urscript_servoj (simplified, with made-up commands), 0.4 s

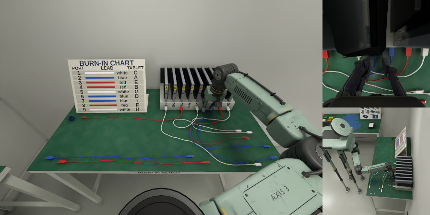R joints 75 96 -86 92 91 -82 20, 761 -260 859, 22 -1 -98, -3 -100 0, 29. Torso joints 618. Base. Head 0 43. Camera 239 0 1352, 73 0 -69, 0 -100 0
servoj([1.3014, 1.6681, -1.5056, 1.6098, 1.5969, -1.4275, 0.3509])
rq_move(194)
set_torso([0.618])
set_base([0.000, 0.000, 0.0000])
set_head([0.0016, 0.7591])

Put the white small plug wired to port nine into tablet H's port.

servoj([1.3881, 1.7366, -1.4972, 1.6198, 1.6404, -1.5063, 0.6552])
set_base([0.000, 0.000, 0.0001])
